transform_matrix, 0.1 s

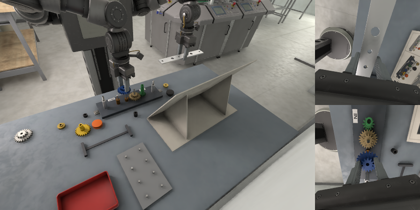R 479 -35 952, 0 0 -100, 97 24 0, 33. L 427 328 997, 0 0 -100, 100 0 0, 39. Base. Camera 1010 -214 1401, -57 40 -71, 52 85 6
right matrix: -0.244 0.970 0.005 0.479 0.970 0.244 -0.001 -0.035 -0.002 0.004 -1.000 0.952; gripper: 0.033
left matrix: 0.003 1.000 0.003 0.427 1.000 -0.003 0.000 0.328 0.000 0.003 -1.000 0.997; gripper: 0.039
base: 0.000 0.000 0.000

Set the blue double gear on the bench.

right matrix: -0.210 0.978 0.004 0.472 0.978 0.210 -0.001 -0.073 -0.002 0.004 -1.000 0.964; gripper: 0.023
left matrix: 0.002 1.000 0.002 0.427 1.000 -0.002 0.003 0.327 0.003 0.002 -1.000 0.998; gripper: 0.029
